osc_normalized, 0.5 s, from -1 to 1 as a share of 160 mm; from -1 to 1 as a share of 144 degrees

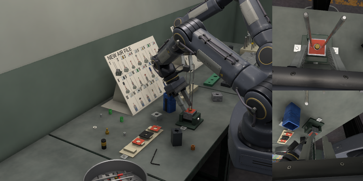R 428 -299 185, -30 55 -78, -88 -48 0, 21. L 379 -120 82, -57 11 -82, 19 98 0, 47. Base. Camera 78 1126 721, 36 -84 -41, -92 -39 -2

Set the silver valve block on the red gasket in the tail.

[0.263, 0.419, -0.035, -0.019, -0.015, 0.092, 0.03, 0.315, 0.268, 0.040, 0.002, 0.006, 0.122, 0.60, 0.000, 0.000, 0.000]
